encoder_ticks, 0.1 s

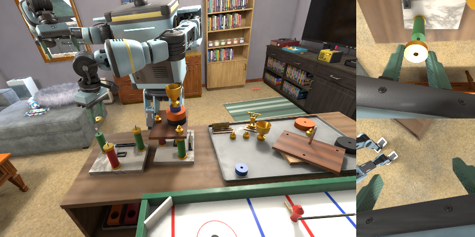R joints 110 66 -67 123 110 -98 0, 362 -266 1200, 13 22 -97, 88 -47 1, 110. L joints 96 2 -86 57 90 -80 -38, 550 -46 993, -1 -21 -98, 100 -4 0, 35. Torso joints 498. Base. Camera 1020 423 1301, -82 -25 -52, -23 97 -10
3298,2801,1289,3452,3296,934,2043,110,3140,2070,1066,2701,3072,1137,1621,35,498,0,0,2048

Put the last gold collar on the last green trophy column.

3297,2801,1288,3451,3296,935,2043,110,3122,2015,1065,2613,3068,1146,1551,32,498,0,0,2048
